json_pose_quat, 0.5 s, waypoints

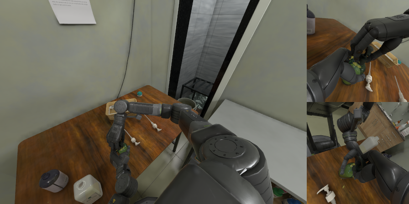R 405 -127 124, 0 0 -100, -50 87 0, 19, tips 16 31 123, 20 67 126, 4 64 125, -12 59 122, -28 61 109. L 411 -136 76, 56 -71 -42, -78 -62 0, 43, tips 17 -15 124, 20 -72 126, 4 -74 126, -12 -77 122, -27 -88 110. Base. Head -42 38. Camera 66 -59 674, 57 -53 -63, -67 -74 1
{"right": {"position": [0.405, -0.127, 0.124], "rotation": [0.002, 0.256, -0.967, 0.000], "gripper": 0.019, "thumb": [0.016, 0.031, 0.123], "index": [0.020, 0.067, 0.126], "middle": [0.004, 0.064, 0.125], "ring": [-0.012, 0.059, 0.122], "little": [-0.028, 0.061, 0.109]}, "left": {"position": [0.411, -0.136, 0.076], "rotation": [0.233, 0.758, -0.368, 0.486], "gripper": 0.043, "thumb": [0.017, -0.015, 0.124], "index": [0.020, -0.072, 0.126], "middle": [0.004, -0.074, 0.126], "ring": [-0.012, -0.077, 0.122], "little": [-0.027, -0.088, 0.110]}, "base": [0.000, 0.000, 0.000], "head": [-0.732, 0.664]}

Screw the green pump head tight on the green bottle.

{"right": {"position": [0.402, -0.128, 0.123], "rotation": [0.001, -0.176, -0.984, 0.004], "gripper": 0.003, "thumb": [0.017, 0.061, 0.110], "index": [0.020, 0.040, 0.117], "middle": [0.004, 0.053, 0.121], "ring": [-0.012, 0.057, 0.122], "little": [-0.028, 0.059, 0.109]}, "left": {"position": [0.410, -0.136, 0.075], "gripper": 0.029, "thumb": [0.019, -0.044, 0.117], "index": [0.020, -0.053, 0.121], "middle": [0.004, -0.064, 0.123], "ring": [-0.012, -0.073, 0.121], "little": [-0.028, -0.089, 0.110]}}
